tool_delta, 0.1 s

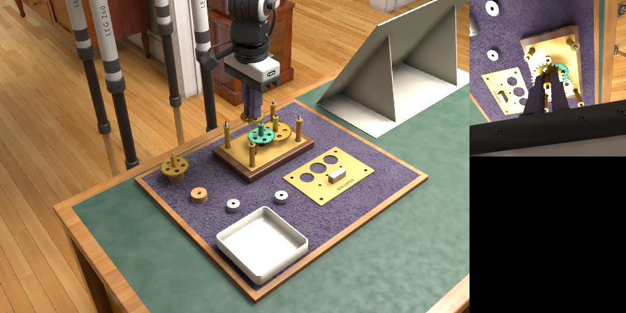R 13 551 831, 0 100 0, -62 0 78, 11. Base. Camera 697, -3 63 78, 100 4 0

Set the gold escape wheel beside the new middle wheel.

R509499473500500500489 B500500500
